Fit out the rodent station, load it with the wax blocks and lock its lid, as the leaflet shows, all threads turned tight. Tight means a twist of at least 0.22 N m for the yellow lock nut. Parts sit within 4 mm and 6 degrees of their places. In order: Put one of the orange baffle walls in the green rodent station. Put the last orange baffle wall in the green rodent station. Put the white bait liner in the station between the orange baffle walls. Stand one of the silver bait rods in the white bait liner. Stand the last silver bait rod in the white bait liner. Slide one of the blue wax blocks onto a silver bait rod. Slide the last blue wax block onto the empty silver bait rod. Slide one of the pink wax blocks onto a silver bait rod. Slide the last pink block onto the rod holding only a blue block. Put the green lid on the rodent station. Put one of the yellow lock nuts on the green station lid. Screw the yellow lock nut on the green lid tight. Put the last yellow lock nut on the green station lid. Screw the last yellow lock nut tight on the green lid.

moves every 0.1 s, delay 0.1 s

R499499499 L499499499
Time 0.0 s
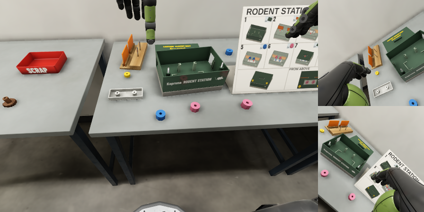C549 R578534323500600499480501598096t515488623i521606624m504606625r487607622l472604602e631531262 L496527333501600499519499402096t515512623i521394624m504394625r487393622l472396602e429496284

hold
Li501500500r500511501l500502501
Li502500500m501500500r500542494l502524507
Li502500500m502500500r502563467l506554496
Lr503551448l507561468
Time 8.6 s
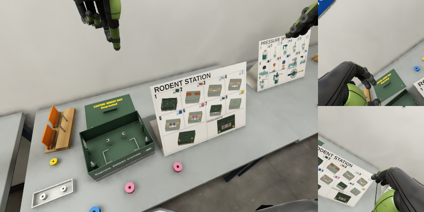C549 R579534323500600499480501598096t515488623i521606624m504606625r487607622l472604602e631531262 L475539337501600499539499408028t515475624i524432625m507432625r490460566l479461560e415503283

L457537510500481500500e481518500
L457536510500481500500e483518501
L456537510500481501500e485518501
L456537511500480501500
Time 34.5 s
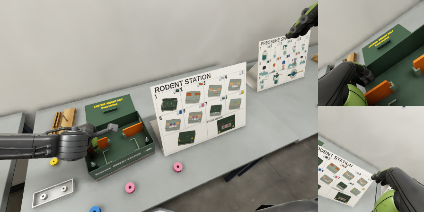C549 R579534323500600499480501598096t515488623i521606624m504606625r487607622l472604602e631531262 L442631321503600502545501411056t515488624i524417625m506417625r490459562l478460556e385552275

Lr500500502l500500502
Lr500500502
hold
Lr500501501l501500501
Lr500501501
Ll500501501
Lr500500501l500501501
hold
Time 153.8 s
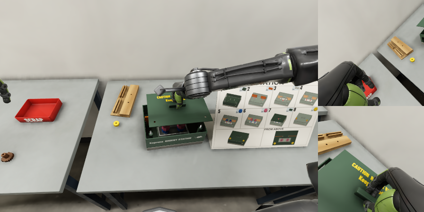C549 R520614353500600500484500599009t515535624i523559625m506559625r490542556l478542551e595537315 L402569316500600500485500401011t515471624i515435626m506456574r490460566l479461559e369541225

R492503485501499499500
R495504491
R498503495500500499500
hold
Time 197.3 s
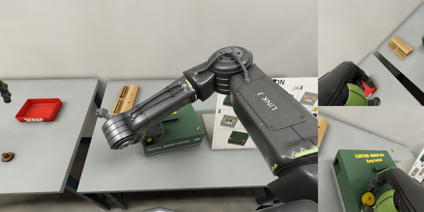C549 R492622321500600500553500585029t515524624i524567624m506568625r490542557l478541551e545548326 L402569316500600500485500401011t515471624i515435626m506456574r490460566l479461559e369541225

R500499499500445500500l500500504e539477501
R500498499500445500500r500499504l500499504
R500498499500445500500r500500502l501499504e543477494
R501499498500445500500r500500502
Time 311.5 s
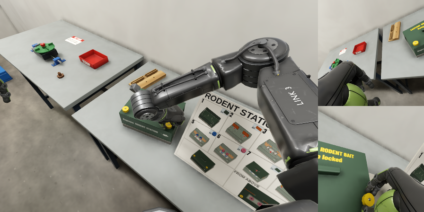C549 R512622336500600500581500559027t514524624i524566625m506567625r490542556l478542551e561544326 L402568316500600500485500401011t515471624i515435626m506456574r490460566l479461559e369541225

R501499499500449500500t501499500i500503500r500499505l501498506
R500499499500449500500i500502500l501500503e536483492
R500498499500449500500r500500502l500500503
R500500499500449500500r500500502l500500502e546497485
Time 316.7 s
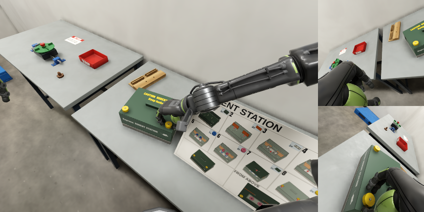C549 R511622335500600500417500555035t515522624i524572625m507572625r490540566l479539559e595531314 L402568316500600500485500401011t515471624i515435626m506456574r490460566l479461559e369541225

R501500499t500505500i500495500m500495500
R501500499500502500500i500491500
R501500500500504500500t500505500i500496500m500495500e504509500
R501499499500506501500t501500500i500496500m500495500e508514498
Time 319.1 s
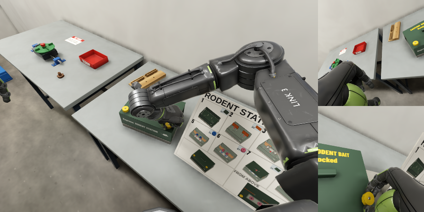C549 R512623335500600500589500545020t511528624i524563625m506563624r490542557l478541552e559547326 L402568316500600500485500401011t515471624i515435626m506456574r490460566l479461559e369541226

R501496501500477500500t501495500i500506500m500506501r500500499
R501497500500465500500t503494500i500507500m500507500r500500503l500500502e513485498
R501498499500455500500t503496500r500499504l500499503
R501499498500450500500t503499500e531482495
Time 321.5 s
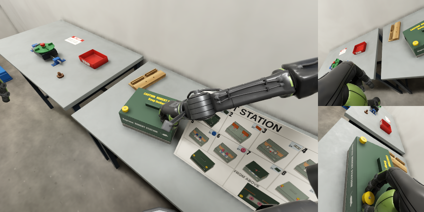C549 R511623335500600499446501584020t514529624i523564625m506564624r490540565l478539559e597542314 L401568316500600500485500401011t515471624i515435626m506456574r490460566l479461559e368541226

R500499501501551501500t510551467i496472487m498476487r500500497l501501497
R500499501501552500500t511548470i498472488m497477488r500500497e454513519
R500499501501552500500t511546473i500474489m497479490r500500497l501501498e451511516
R500499501501552500500t511541478i498479492m497482491r500500497l500500498e454513512
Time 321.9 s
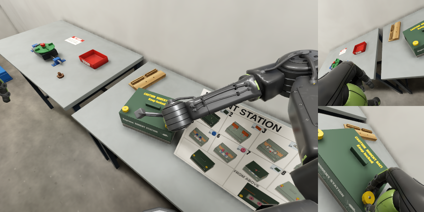C549 R511623335499600499518501598015t510531623i525562624m508562624r490540561l479540556e582549322 L402568316500600500485500401011t515471624i515435626m506456574r490460566l479461559e369541226

R500498501501551500500t513534484i494485494m500488494l500500498e458506509
R499498501500551500500t518523491i492490496m502497499r500501497l500500498e457492507
R499498502500548500500t519515495i494492497m501499500l500501498e461478506
R500498503501532500500t516508498i496494498m501503501r500501497l500501498e474480502
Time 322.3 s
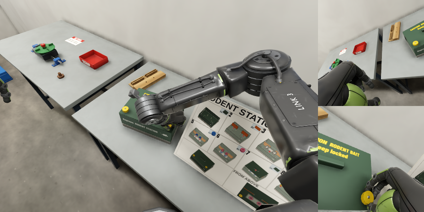C549 R512624335500600499579501561011t507535622i526564625m505557622r490541558l478540553e565552326 L402569316500600500485500401011t515471624i515435626m506456574r490460566l479461559e369542226

Rt513505500i497494499m501505502r500501498l500501498
Rt509504500i498495499m501506502r500501499
Rt508506499i498492498m500504502r500502500
Rt506508498i499495498m500499500r500501500
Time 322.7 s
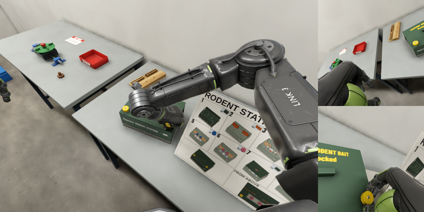C549 R512623335500600500589500545019t513529624i524564625m506563624r490542556l478541551e559546327 L402568316500600500485500401011t515471624i515435626m506456574r490460566l479461559e369541226

R500499503t502504499i500499500
Rt500501500i501503501m500499499r500499500
Rt501498499i501505500m500502499
Rt501496500i501506500m500504499
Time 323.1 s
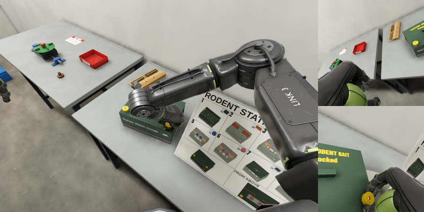C549 R512623335500600500589500545021t511528624i524565626m506562624r490542556l478541551e559546326 L402568316500600500485500401011t515471624i515435626m506456574r490460566l479461559e369541226

Rt503493500i500506500m500509500r500498503l501498502
Rt504494500m500508501r500499506l501498505
Rt503496500m500505501r500499506
Rt501500500m500501501r500500503
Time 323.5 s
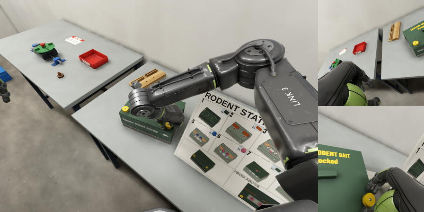C549 R512623336500600500590500544036t515521624i524572625m506571624r490540560l479539554e559546326 L402568316500600500485500401011t515471624i515435626m506456574r490460566l479461559e369541225

R501497499r500500502l500501503
R501496499500497500500r500500502l500500504
R501497499500488500500
R501498499500477500500r500500502
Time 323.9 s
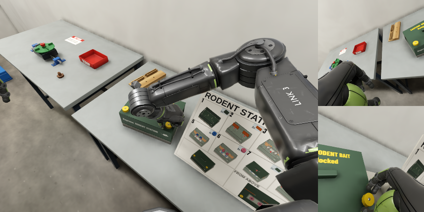C549 R512622336500600500588500548035t515521624i524572626m506571625r490540564l479539558e559545326 L402568316500600500485500401011t515471624i515435626m506456574r490460566l479461559e369541225

R501499500500464500500r500500502
R501499500500455500500e524483497
R501499499500451500500
R501499499500449500500e536483492
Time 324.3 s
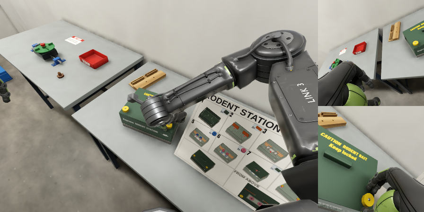C549 R512622336500600500549500587035t515521624i524572626m506571625r490540566l479539559e566541325 L402568316500600500485500401011t515471624i515435626m506456574r490460566l479461559e369541225

R501500499500449500500
R501499499500449500500e548498484
R501499499500450500500e550505481
R501499499500450500500e544504480
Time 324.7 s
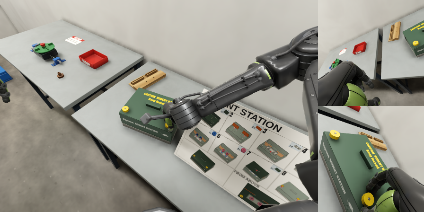C549 R511622335500600499476501597035t515521624i524572626m506571625r490540566l479539559e583536321 L402568316500600500485500401011t515471624i515435626m506456574r490460566l479461559e369541225

R500500500500449501500
R500502500500452501500e511479490
R500500501500470501500
hold
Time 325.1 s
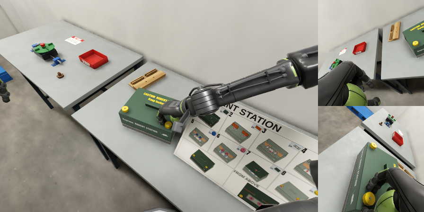C549 R511623335500600500419500558035t515521624i524572626m506571625r490540566l479539559e595533314 L401568316500600500485500401011t515471624i515435626m506456574r490460566l479461559e368541225

hold
R501499500500500500500
hold
hold
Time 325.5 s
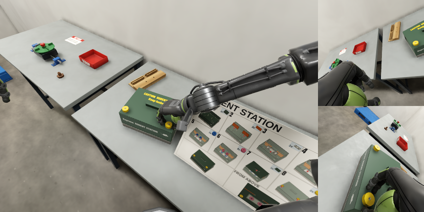C549 R511623335500600499417500555035t515521624i524572626m506571625r490540566l479539559e595530314 L402568316500600500485500401011t515471624i515435626m506456574r490460566l479461559e369541225

hold
hold
hold
R500499499
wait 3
Rt500510500i500494500m500495500
hold
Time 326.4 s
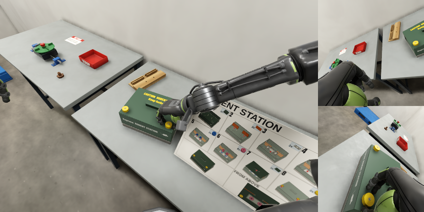C549 R511623335500600499417500555035t515521624i524572626m506571625r490540566l479539559e594530314 L402568316500600500485500401011t515471624i515435626m506456574r490460566l479461559e369541225

Rt500506500i500494500m500495500
Rt500497500i500494500m500495500
Rt501505499i499497499m500498499
R500499500t502525492i498489496m500491496r500500498l500500498
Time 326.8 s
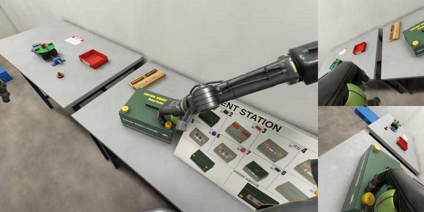C549 R511623335500600499417500556024t515525625i524565626m506565625r490540566l479539559e594530314 L402568316500600500485500401011t515471624i515435626m506456574r490460566l479461559e368541226

Rt505543481i497482492m499483491r500500497
Rt507549473i497478490m499480489l501500497
R500498500501502501500t507550470i497476489m499478488r500500497
R500499500501506501500t506547473i496478490m500480489r500500497l501501498e506511499
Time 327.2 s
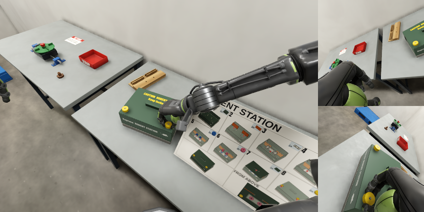C549 R511623335500600499417501555018t516529624i524561624m505562624r490540563l479539557e594530314 L402568316500600500485500401011t515471624i515435626m506456574r490460566l479461559e368541226

R501499501500510500500t505543477i498479491m500482491l501500498e507516499
R502499501500514500500t502539481i503481493m499485493r500500497l500500498
R502499501500517500500t501535484i503484494m499487494l500500498
R501499500501518500500t500529488i500487496m499490496r500501497l500500498
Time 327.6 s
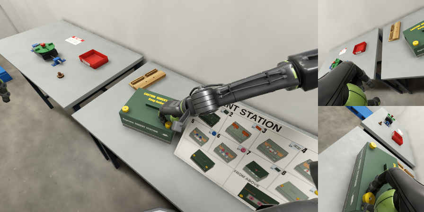C549 R511623335500600499425500566018t517529624i521562625m507562623r491540560l479539555e597536314 L402568316500600500485500401011t515471624i515435626m506456574r490460566l479461559e369541226

R501499501501526500500t499525491i500490497m500492497l500501498
R502499501500538500500t499521493i499492497m499492497r499501498
R502499502500546500500t500519494l500501499e472517516
R502499501501549500500t501518494i499493498m499492497r499501499l500501499e462514519
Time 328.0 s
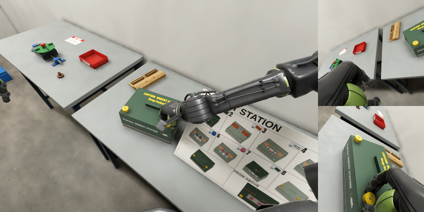C549 R511623335500600499455501590019t514529624i524562625m506564624r490541557l479540552e593542317 L402568316500600500485500401011t515471624i515435626m506456574r490460566l479461559e369541226

R503499501501538500500t502522492i498492497m500491496
R503499500501519500500t503528489i498489496m500488495r500502499l500501499
Rt504532487i498488496m499486494
Rt505536485i498485495m499483493
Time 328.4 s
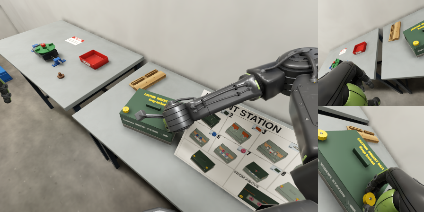C549 R511624335499600500506500600018t513529624i524561624m507563624r490542556l478542551e583548322 L402569316500600500485500401011t515471624i515435626m506456574r490460566l479461559e369541225

hold
R503499501500508500500t505535485
R503499501500522500500t504531488i497488496m498485494
R503499500500532500500t503527490i497491496m498489495e472510507
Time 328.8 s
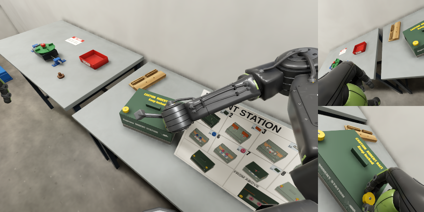C549 R511624335499600500510500599018t514529624i525560625m507563624r490543556l478542551e581549322 L402569316500600500485500401011t515471624i515435626m506456574r490460566l479461559e369541225

R503499500500536499500t503523493i498493498m499491497
R503499500500528499500t503519494i498494498m500492497
R503499499500514500500t503517495i499495498
Rt505516496i499496499m499493498
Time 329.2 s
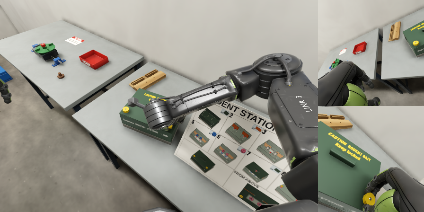C549 R511624336500600500552500585019t513528624i524560625m507564625r490543556l478542551e571553324 L402569316500600500485500401011t515471624i515435626m506456574r490460566l479461559e369541225

Rm499492497
Rt505521494i499493498m499490496
R503499499500508500500t505522493e493500501
R503499499500522500500t505521494e481495503
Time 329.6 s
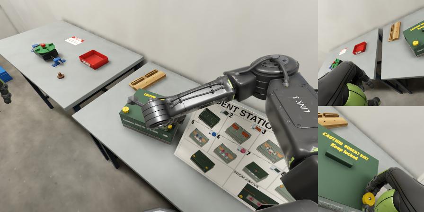C549 R511624336500600500556500583019t514528624i524561625m506564625r490543556l478542551e571554325 L402569316500600500485500401011t515471624i515435626m506456574r490460566l479461559e369541225

R502499500499532500500t505519494e474485505
R502499500499535500500m500492496e472480504 Le500501501
R502498499500528500500t507517495i498494498e478485502
R503499499500514500500t509517495
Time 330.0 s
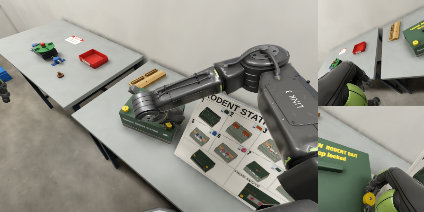C549 R512622336500600500583500555018t511529624i525560625m506563625r490543556l478542551e562548326 L402568316500600500485500401011t515471624i515435626m506456574r490460566l479461559e369541225

R503499499500505500500t510517495
Rt510519494m499490496
Rt511520494i497492497
R503499499500500500500t505510498i498496499m500495498
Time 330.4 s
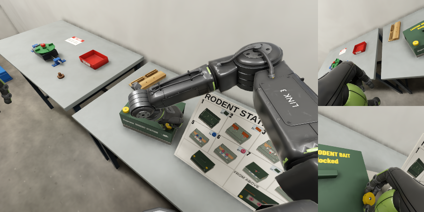C549 R512624335500600500590500544018t512529624i525561625m506563624r490543556l478542551e559548326 L402569316500600500485500401011t515471624i515435626m506456574r490460566l479461559e369542225

R503499499500499500500t499500500i500499500m501500500
R503498499500493500500t499498500i500502500m501503500
R502496499500483500500t500496500i500504500m500505500
R501496499500470500500t501494500i500510500m500508500r500499502l500499501e511485499
